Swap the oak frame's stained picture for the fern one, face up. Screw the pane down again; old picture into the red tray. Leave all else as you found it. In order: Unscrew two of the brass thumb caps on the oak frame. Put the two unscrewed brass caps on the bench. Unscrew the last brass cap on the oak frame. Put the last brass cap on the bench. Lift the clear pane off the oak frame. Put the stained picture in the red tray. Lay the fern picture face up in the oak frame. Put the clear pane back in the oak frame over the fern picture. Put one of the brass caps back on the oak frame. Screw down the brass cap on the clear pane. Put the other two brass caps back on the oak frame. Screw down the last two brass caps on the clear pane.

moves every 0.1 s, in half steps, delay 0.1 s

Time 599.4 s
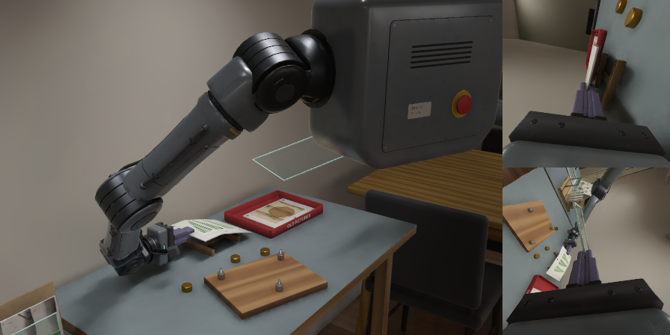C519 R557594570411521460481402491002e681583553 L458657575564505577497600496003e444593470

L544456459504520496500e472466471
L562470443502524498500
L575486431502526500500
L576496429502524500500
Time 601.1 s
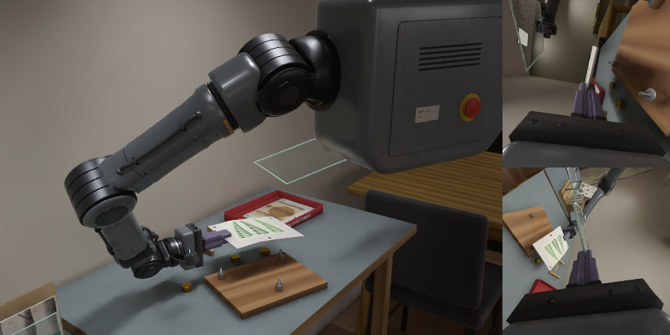C519 R559594561411521460481402491002e683583544 L486647542585500553500600500003e438582449

B455512500
B465510500
B480506500
hold
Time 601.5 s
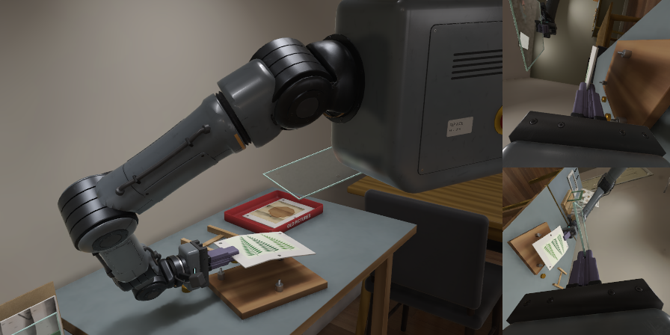C519 R564594541411521460481402492002e687583523 L491647521585500553500600500003e443582430

hold
hold
hold
hold
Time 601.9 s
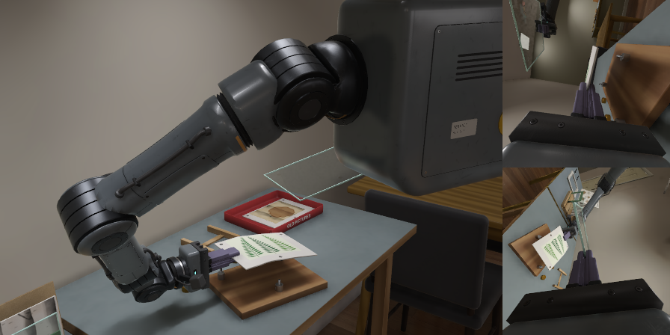C519 R564594540411521460481402491002e687583522 L491647521585500553500600500003e443582428

hold
R494498503 L500508502
R490498503 L500518502
R488498503500498500500 L500520504
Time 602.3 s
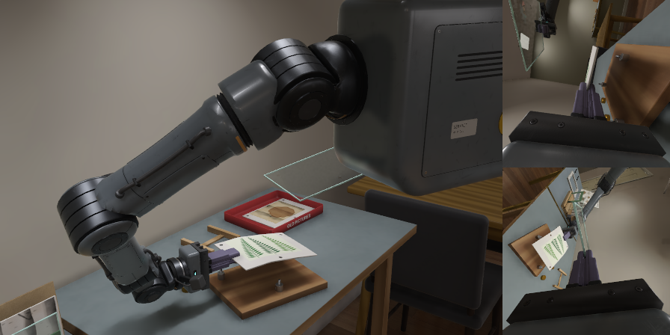C519 R563594540411521460481402491002e687584522 L491648520585500553500600500003e443583429

R488498503 L500518504
R492498503 L498512502
R496498500498500502500
hold
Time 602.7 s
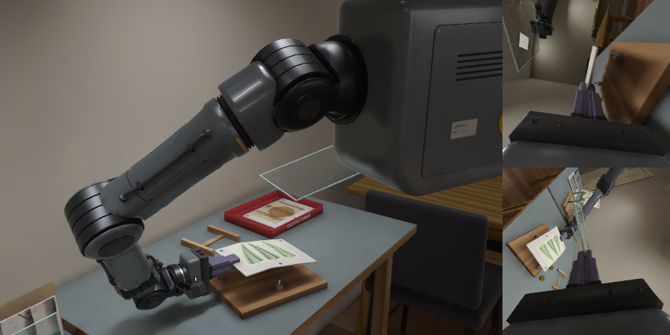C519 R561594540411521459481402491002e685585525 L491652521585500553500600500003e444585431

hold
hold
R500500500
R500500502 L500500502
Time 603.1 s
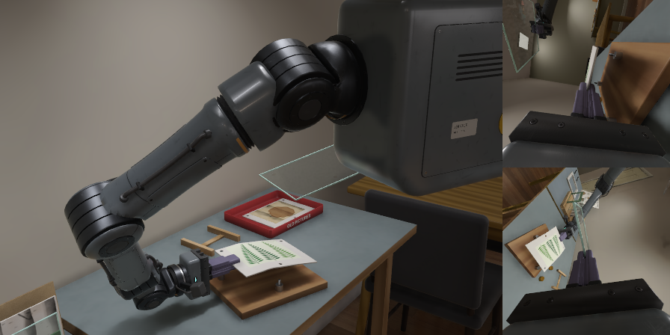C519 R561594540411521459481402492002e685585525 L491652521585500553500600500003e444585431

hold
R500500502
hold
hold
hold
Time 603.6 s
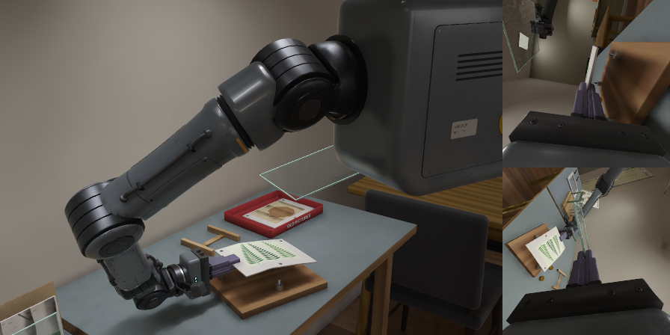C519 R561594541411521459481402492002e685585525 L491652521585500553500600500003e444585431

L498502502
L498506500
L500510498
L500514498
L498514498
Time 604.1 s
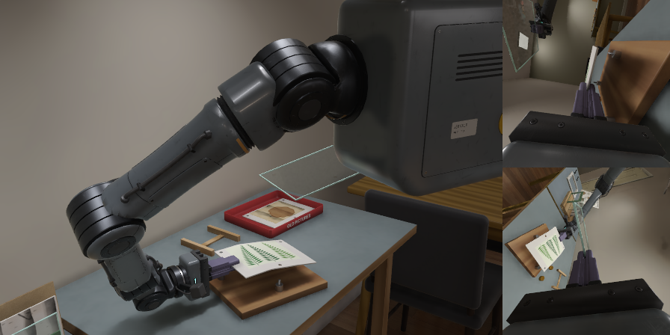C519 R561594541411521459481402492002e685585525 L490653521585500553500600500003e445586432

L498512500
L500510500
L500510500
L500512500
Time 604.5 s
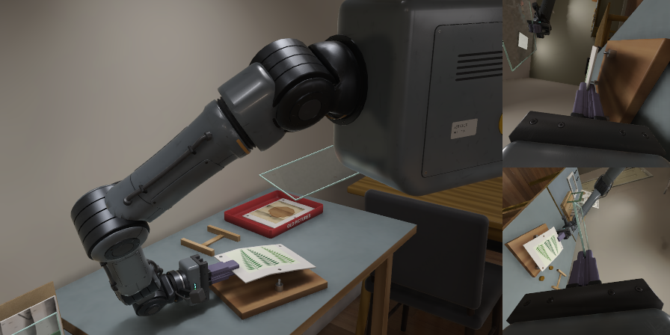C519 R561594541411521459481402492002e685585525 L490656521585500553500600500003e446587433

L500514500
L500516500
L498516500500500502500
L498518498498500504500
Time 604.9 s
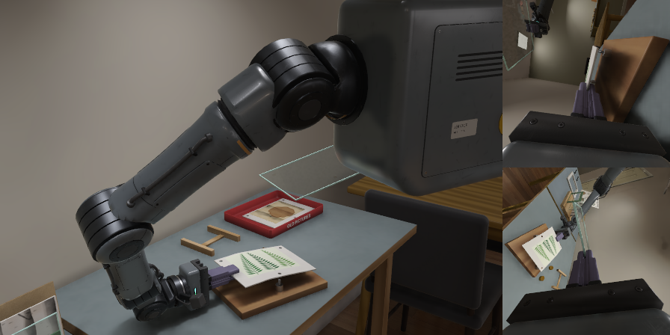C519 R561594541411521459481402492002e685585525 L490659521585500553500600500003e447589435

L498516498497500506500
L498514500497500506500
L498510500496500504511
hold
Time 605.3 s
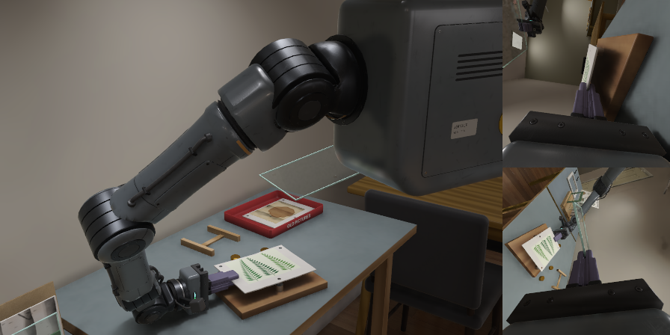C519 R561594541411521459481402492002e685585525 L490662520585504553496600498003e447589436

hold
hold
hold
hold
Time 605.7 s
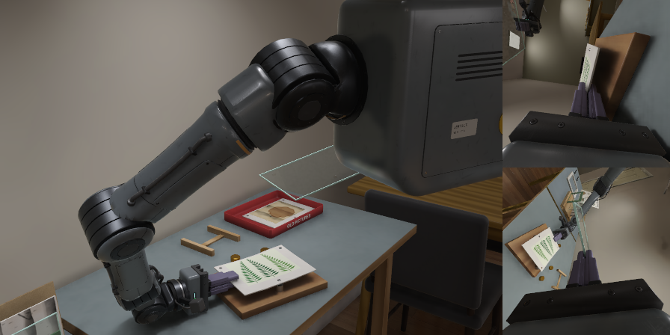C519 R561594541411521459481402492002e685585525 L490663521585505553496600498014e447589436

L500502500498500502500
L500508500493500511500
L500512500490500517500
L498508500491500513500
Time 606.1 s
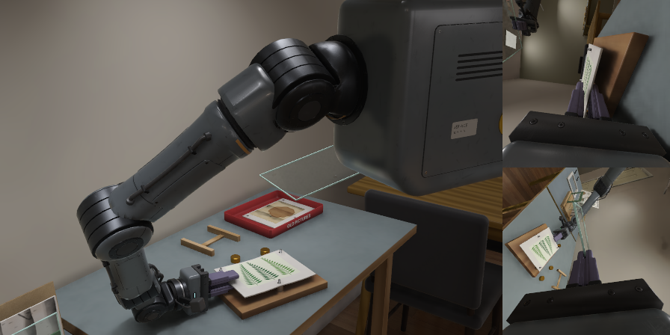C519 R561594541411521459481402492002e685585525 L490664521585509553492600495014e446588436

hold
hold
L496500496
L489500493
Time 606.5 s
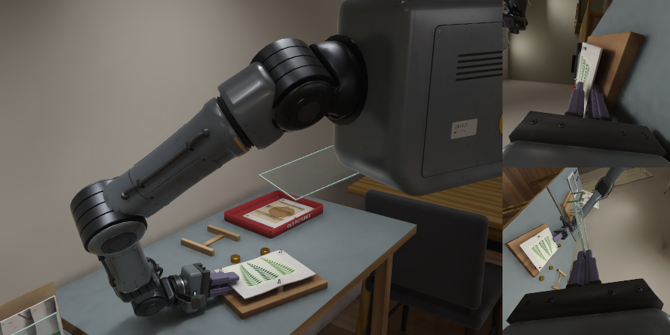C519 R561594541411521459481402492002e685585525 L490665520584516552486599491014e445586435

L478500486
L472498481
L467494480498500504500
L470486483495500509500
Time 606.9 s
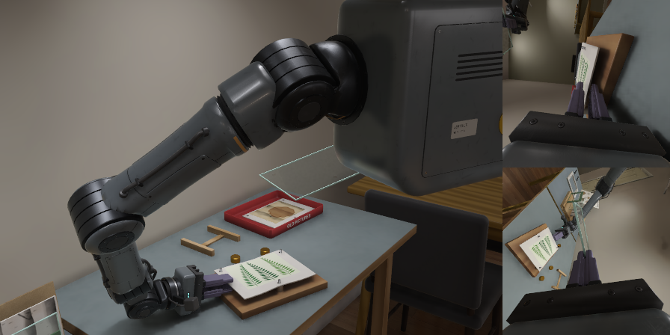C519 R561594541411521459481402492002e685585525 L485665518584516552486599491014e444584434

L476472487490500515500
L483460492484500522528
L488454497483500528500
R500500500 L493454505481500530500e471430479
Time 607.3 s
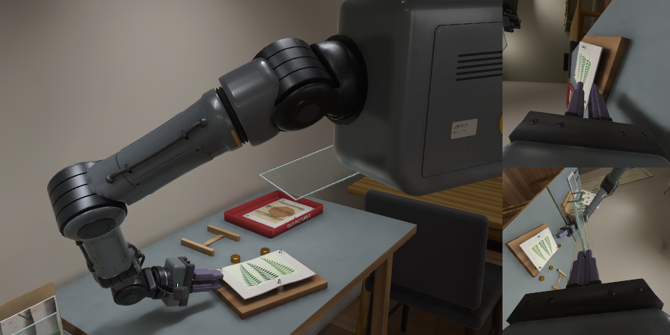C519 R561594541411521459481402492002e685585525 L480659515581529551475596484014e438574428

R500508500 L498460518479500529500
R496520500498498504500 L501468530477500527500
R492540501497496506500 L505478540477498527500
R488560501495496509500 L508488549477496529500
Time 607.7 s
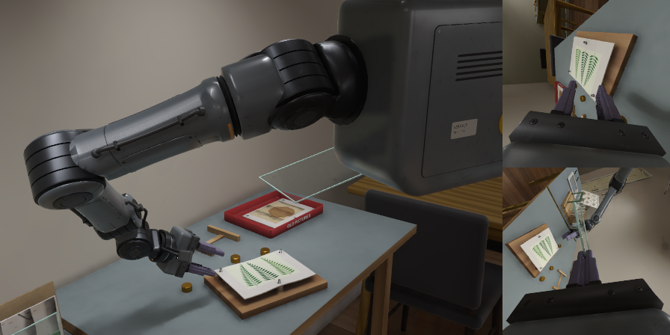C519 R561596541411520459482402492002e684586525 L479650518572554544455584470042e434563427

R486574502495494509500 L510498555477496529500
R486580502495494509500 L512502555479498529500
R486582500495494509500 L510504555479496529500
R486582500495494511500 L510506555477496529500
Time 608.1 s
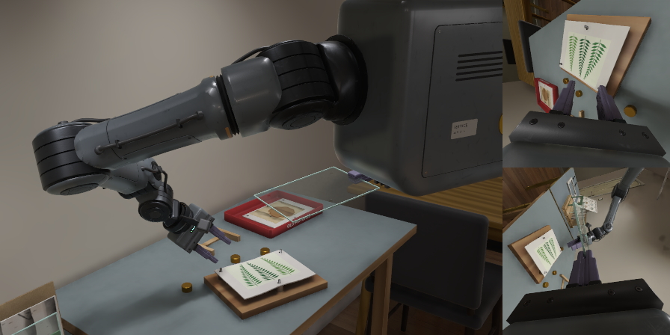C519 R558612541412512454489401495002e678592525 L481649530556575535439566456042e433563438

R486582502493494511500 L512506555477496529500
R484582502495494509500 L512504555479494529500e522494602
R480580500497496506500 L510504553479494529500
R474578503497496506500 L510504553479496529500
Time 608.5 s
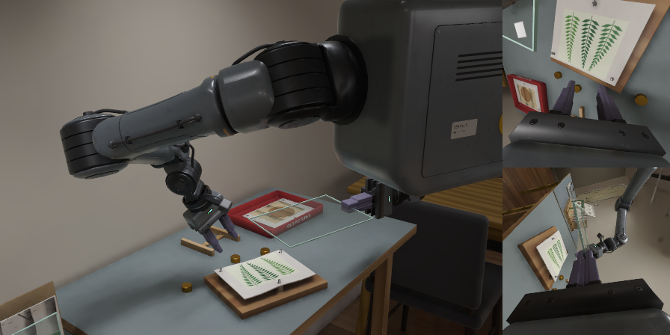C519 R555630541414504449497400498002e668598529 L484650542537590523429543444042e437563459

R464572504 L512504555479496531500
R451562508498500502500 L510504555479494531500
R436548507 L510510551481494528500
R426538508500500500500 L509518545485494524500
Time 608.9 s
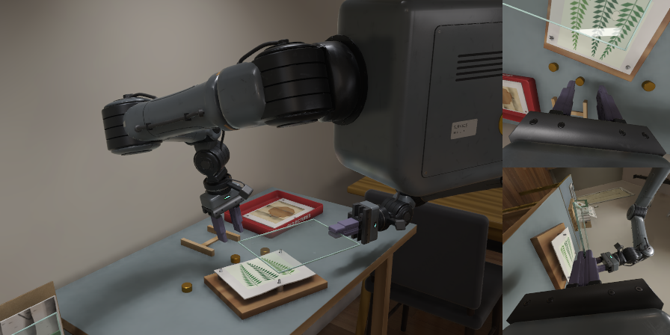C519 R547646542415500448500400500002e653603535 L486651554515598509425517436042e448561483

R428528508 L508526535490494517500
R437524509 L505532526493496511500
R456526505 L504530514497496506500
R478526503 L501522506
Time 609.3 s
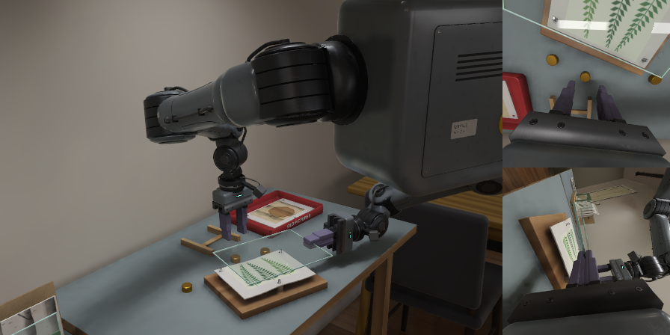C519 R531653544415500448500400500002e636605540 L488657562501600500426501432042e463562498

R492520501 L500512500
R498512500 L500504498500500500500
R500506500 L500500500
hold
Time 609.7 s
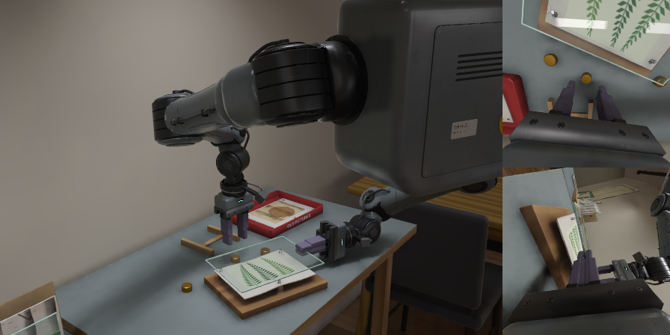C519 R528658544415500448500400500002e629605541 L488660563500600500427500432042e465563499

hold
hold
hold
R500500500 L500506500500496500500
R500502500 L500514500500492500500
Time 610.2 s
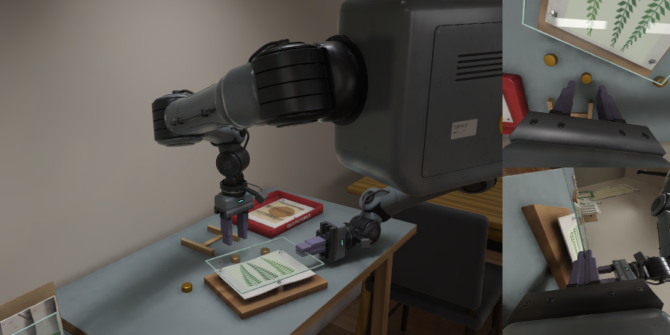C519 R528658544415500448500400500002e629605541 L488660563500600500427500431042e465563499

R500504500 L500528500500484500500
R502506498 L500538502500478500500
R502508498 L500542500500480500500
R502510500 L500540500500482500500
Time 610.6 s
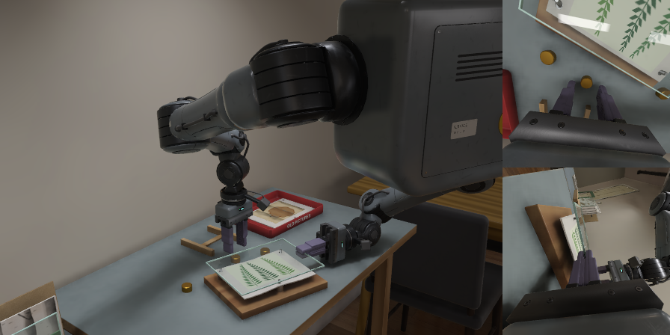C519 R528660544415500448500400500002e628605542 L488666563500600500437500423042e467567499

R500510500502500500500 L500534500500488500500
R500510500502498498500 L500524502500494500500
R500510500502500496500 L500516500
R498506500502500496500 L500510500
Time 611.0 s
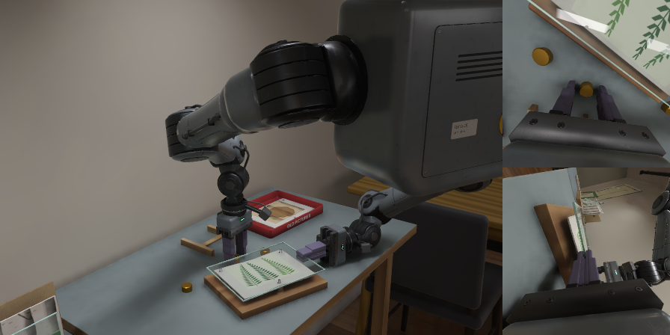C519 R529662544415502447498400499002e627604542 L488673563500600499443499418042e471571500

R502504500502500498500
R502504500502500498500
hold
hold
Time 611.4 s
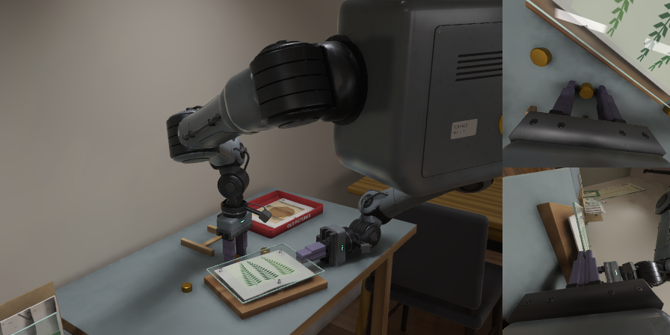C519 R528663544415504448497400497002e627605542 L488674563500600500443500418042e471572500

L500500500500500500460
L500500500500500500460
L500500500500500500460
hold
L500500500500500500461
hold
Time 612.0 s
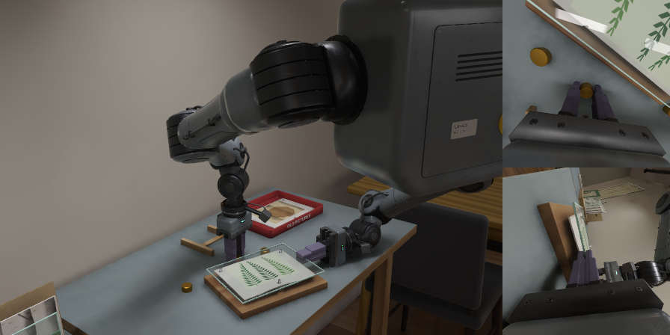C519 R528663544415504448497400497002e627605542 L488674563500600500443500418025e471572500

hold
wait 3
R500500500502500498506 L500486500500500500506e492486501
R500502500502500496500 L500470500
R500504500502500496500 L500448500
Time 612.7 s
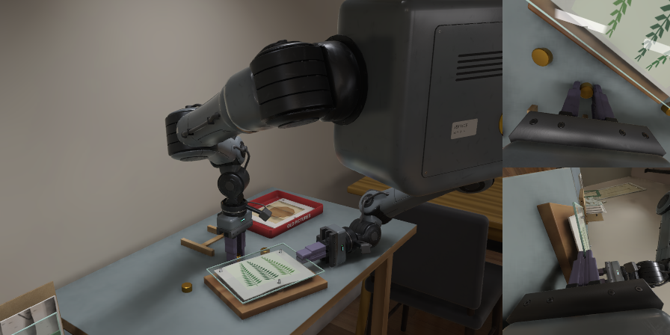C519 R529663544415505448496400497002e628605542 L488672563500600500443500418025e471571500

R500506502503500494500 L502432496500504500500
R500506502503500494500 L507422489500514500500
R500506502503500492500 L514426478500522498500
R500504500503500492500 L522440461500530498500
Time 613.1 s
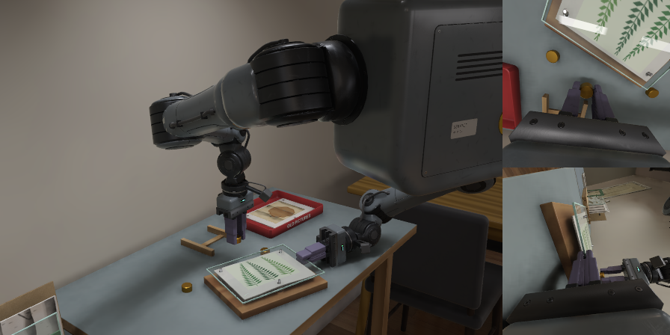C519 R529664544415508448493400495003e629605541 L489657561500600501437500422025e464564498

R500504500503500494500 L532456448500538500500e464464482
R500506498504500496500 L539476435498540500500e470458487
R500504500502500496506 L542488429498540500500e477460491
L546496424498540500500e481476488
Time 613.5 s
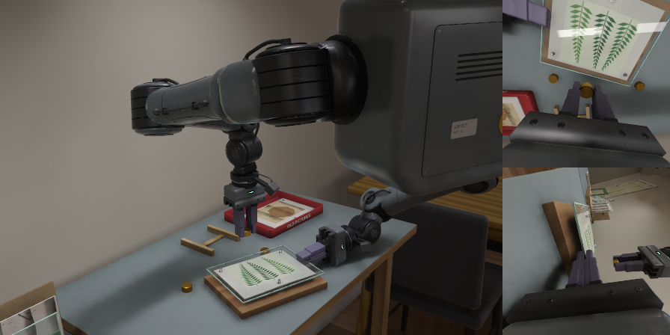C519 R529665544415512448490401493004e630605541 L496649549500600500418500443025e456557494

L546500424500540500500e484494486
R500502500502500498500 L546500424500540498500e488502485
L546500426498540498500e493492495
L544500428498538500500e499478506
